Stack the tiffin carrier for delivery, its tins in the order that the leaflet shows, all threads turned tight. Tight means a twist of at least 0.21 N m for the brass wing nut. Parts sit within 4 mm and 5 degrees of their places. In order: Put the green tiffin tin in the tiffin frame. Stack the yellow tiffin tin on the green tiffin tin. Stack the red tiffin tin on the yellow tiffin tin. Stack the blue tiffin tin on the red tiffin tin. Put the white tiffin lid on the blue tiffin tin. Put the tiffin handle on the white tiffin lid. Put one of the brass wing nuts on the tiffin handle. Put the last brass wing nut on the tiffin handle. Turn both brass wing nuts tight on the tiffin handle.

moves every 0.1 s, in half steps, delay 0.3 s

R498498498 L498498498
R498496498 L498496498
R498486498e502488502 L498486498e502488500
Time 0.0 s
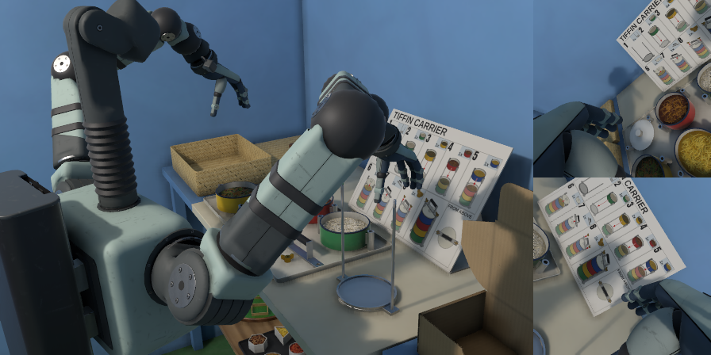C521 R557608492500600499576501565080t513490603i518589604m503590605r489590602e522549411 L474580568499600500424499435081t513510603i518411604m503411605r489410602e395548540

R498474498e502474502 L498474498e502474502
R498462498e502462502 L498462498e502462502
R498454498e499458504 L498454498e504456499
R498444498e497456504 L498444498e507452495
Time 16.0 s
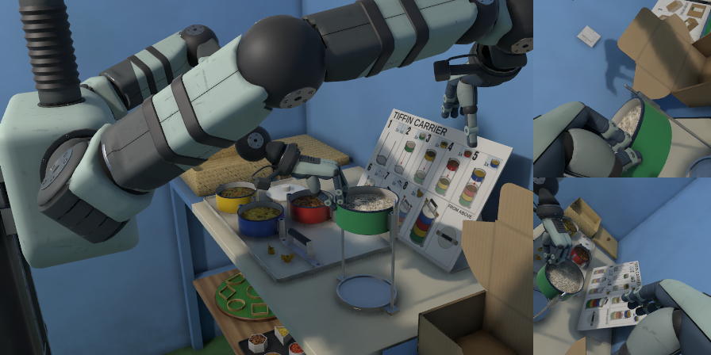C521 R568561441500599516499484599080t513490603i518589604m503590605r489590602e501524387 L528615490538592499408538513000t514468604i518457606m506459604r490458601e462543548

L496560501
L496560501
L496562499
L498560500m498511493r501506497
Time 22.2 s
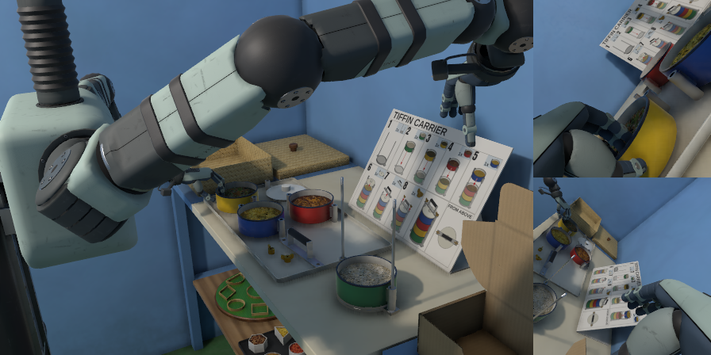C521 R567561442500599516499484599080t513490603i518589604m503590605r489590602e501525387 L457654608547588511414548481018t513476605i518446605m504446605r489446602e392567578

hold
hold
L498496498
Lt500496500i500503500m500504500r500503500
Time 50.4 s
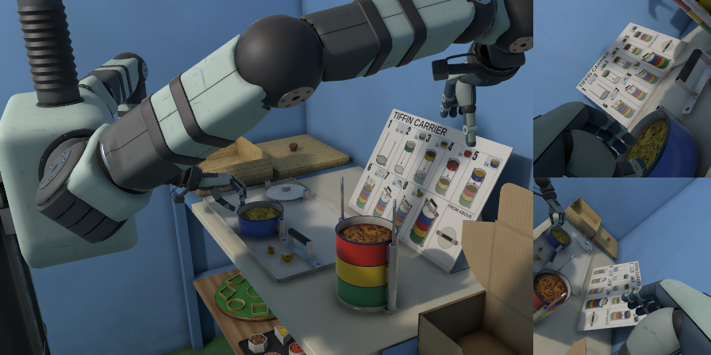C521 R568561442500599516499484599080t513490603i518589604m503590605r489590602e501524387 L474644570548588505413548491017t513476604i517446605m503446605r490446602e414555578

L496542497
L498534498
L498520498
hold
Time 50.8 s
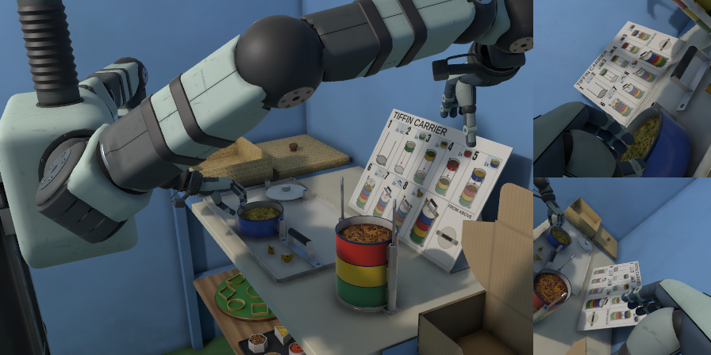C521 R568561441500599516499484599080t513490603i518589604m503590605r489590602e501524387 L473650569548588505413548491017t513476604i517446605m503446605r490446602e413562579

hold
L498496500502500500500
hold
hold
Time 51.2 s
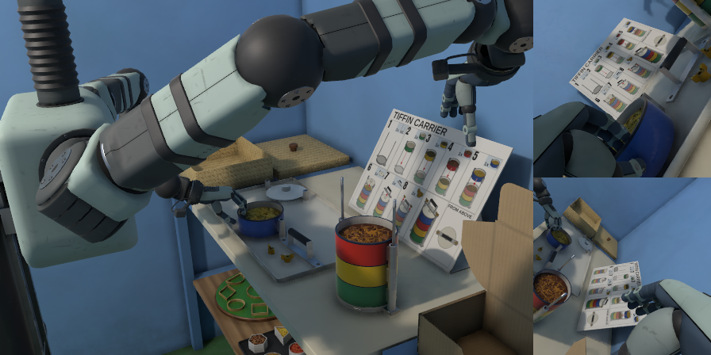C521 R568561442500599516499484599080t513490603i518589604m503590605r489590602e501524387 L473654569548588505413548491017t513476604i517446605m503446605r490446602e413565579

Li501501500m501501500r500501500
Lt500496500i501504500m501505500r500505500
hold
Li500504500m500505500r500505500
Lt500497500i500505500m500505500r500505500
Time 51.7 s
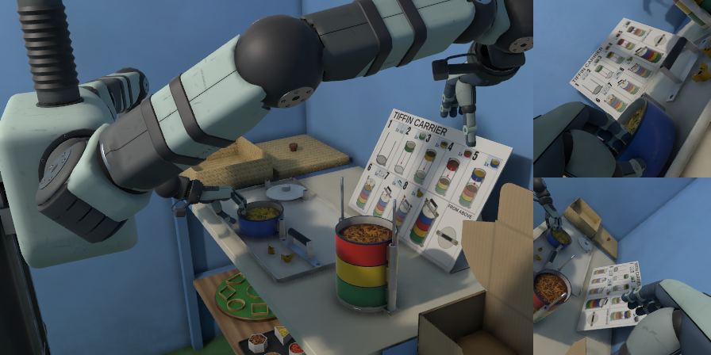C521 R568561442500599516499484599080t513490603i518589604m503590605r489590602e501524387 L473653570548588506413548491015t513475604i518447605m504448605r490447602e413565579

Lt500497500m500505500r500505500
Lt500497500i500505500m500505500r500500499
L498500498t500497500i499500500m500504500r500499499
Lt500496500
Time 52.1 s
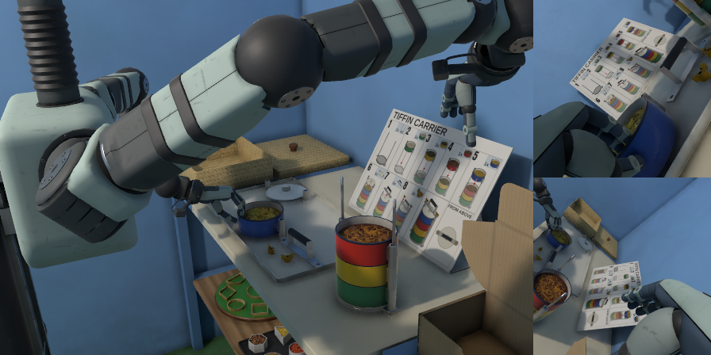C521 R568561442500599516499484599080t513490603i518589604m503590605r489590602e501524387 L474653570548588506413548491005t513471604i518453605m504454605r489452603e413565579

Lt501492498i499506498m500502499r500501500
Lt503477489i499515493m500507495r500502499
Lt505465477i499523487m501513492r501505498
Lt506463474i499524486m501514491r501506498
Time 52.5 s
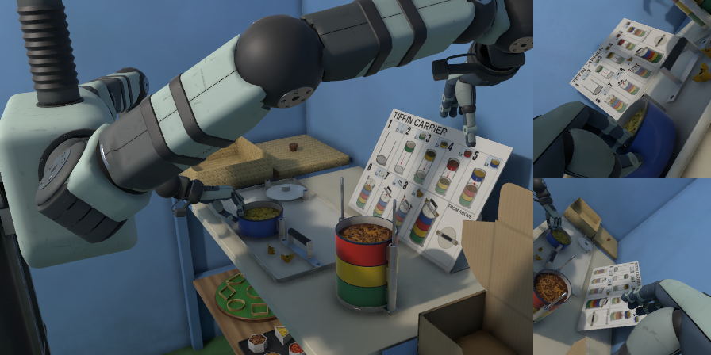C521 R567561442500599516499484599080t513490603i518589604m503590605r489590602e501524387 L473653569548588506413548491002t513469604i517454605m504456606r489451602e413565579

Lt506464475m502514492r501505498
Lt506465476
Li498524486
hold
L498494500
L498474500
L500448498
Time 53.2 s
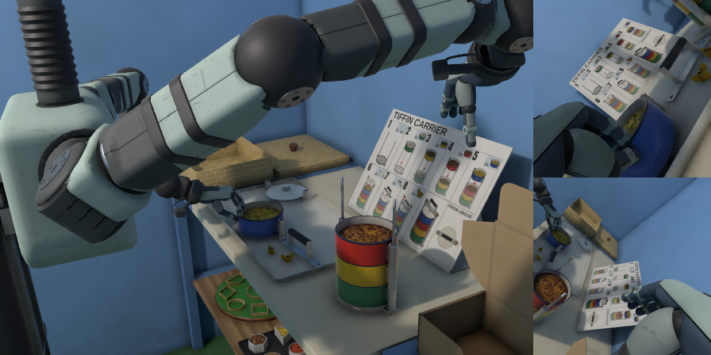C521 R568561442500599516499484599080t513490603i518589604m503590605r489590602e501524387 L473653569548588506413548491000t513465603i518456605m503457605r490453601e413565579

L509420493
L518400489
L535398483500502498500
L550406477
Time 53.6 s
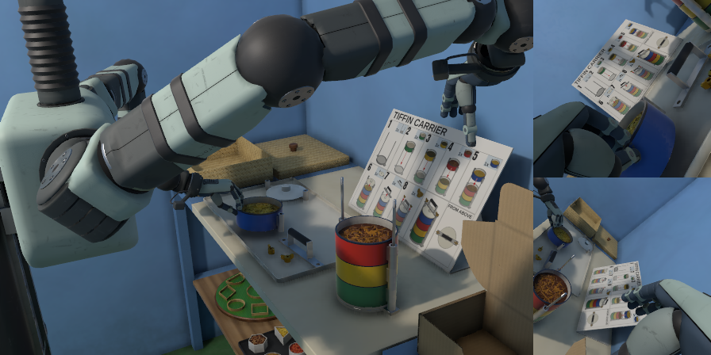C521 R567561442500599515499485599080t513490603i518589604m503590605r489590602e501524387 L474644569547588505412547491000t514465603i518456605m503457605r490454601e414555578

L561412473500502498500
L563416471500504498500
L563416471
L563416469501504496500
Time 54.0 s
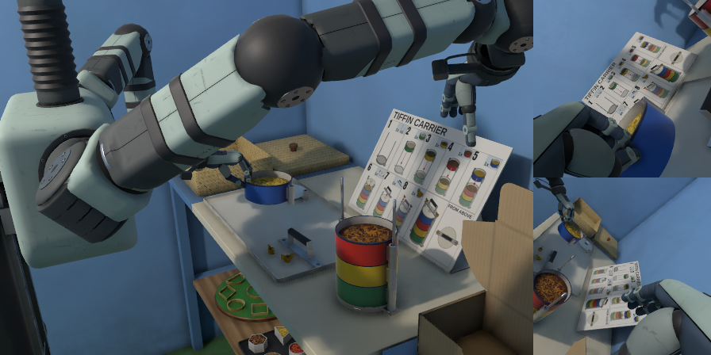C521 R568561442500599516499484599080t513490603i518589604m503590605r489590602e501524387 L484625565547588505412547492000t514465603i518456605m503457605r490454601e422534571

L562418461501504496500t504466476
L561422455502504498500
L561428446502506498500
L558434438500506498500
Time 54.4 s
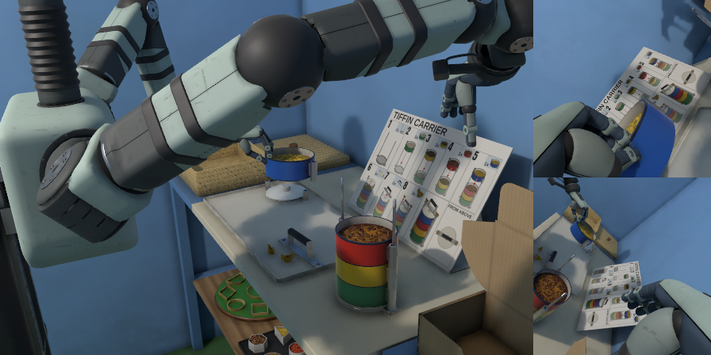C521 R568561442500599516499484599080t513490603i518589604m503590605r489590602e501524387 L498608559548588503412548495000t514465603i518455605m503457605r490454601e430517557

L553444427500506498500
L549452418500508498500
L542462409500508498500t503466477i498525485
L538470405500508498500
